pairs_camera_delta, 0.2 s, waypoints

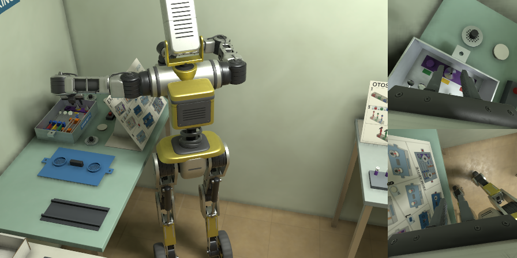R -132 -199 2050, 1 80 61, 98 10 -15, 26. L -618 -142 2214, -1 38 92, 100 -3 2, 37. Base. Camera 2105, -1 -79 -61

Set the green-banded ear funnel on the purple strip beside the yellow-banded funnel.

R: position x=+0 y=+0 z=+0 | L: position x=+19 y=-41 z=-19 rotation rx=-1.4 ry=+2.1 rz=+2.0 | base forward=+0 left=+0 turn_left=+0.0
